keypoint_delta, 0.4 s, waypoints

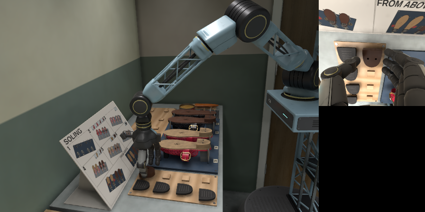R -82 563 850, 1 100 0, 25 0 97, 64, tips 0 -45 176, 30 42 178, 0 42 178, -30 43 178. Camera 604, -2 33 94, 100 6 0

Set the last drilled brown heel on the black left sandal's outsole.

R500512500500500504498500495t500502501i500498500m500498500r500498500
